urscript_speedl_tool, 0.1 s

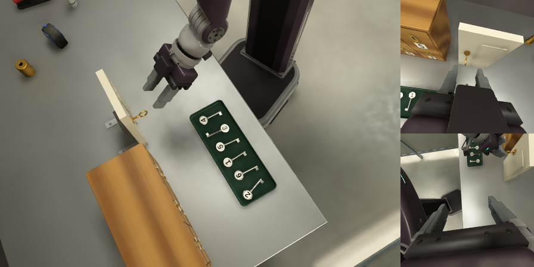R -150 527 616, 29 90 -33, -81 5 -59, 94. L -159 698 343, -61 71 -35, -49 0 87, 44. Camera 880, -7 94 33, 100 7 0

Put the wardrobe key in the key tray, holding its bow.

speedl(in_tool([0.000, 0.000, 0.000, 0.00, 0.00, 0.00]), a=5) # right
rq_move(0) # right
speedl(in_tool([0.012, -0.008, 0.067, 0.00, 0.00, 0.00]), a=5) # left
rq_move(149) # left
